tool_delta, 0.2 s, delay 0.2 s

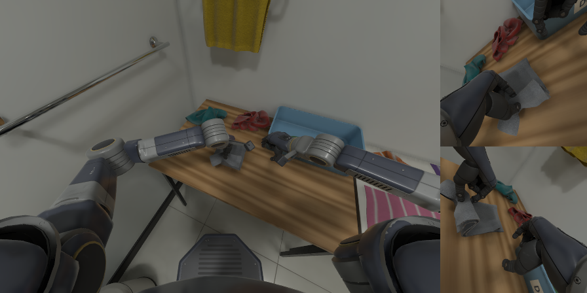R 199 496 358, -7 98 16, -41 -18 89, 33, tips 15 13 124, 15 80 126, 7 43 74, -10 40 66, -22 39 60. L 29 524 359, -4 99 -12, -34 -12 -93, 0, tips 15 -36 124, 16 -56 125, 6 -45 63, -10 -43 56, -22 -42 51. Base. Head 0 52. Camera 617, 0 79 61, 100 0 0

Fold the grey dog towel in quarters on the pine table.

R500500500t500500500i500500500m500500500r500500500l501500499 L500463490489500500500t501488496i501509497m500500500r500500500l501501501 B500500500
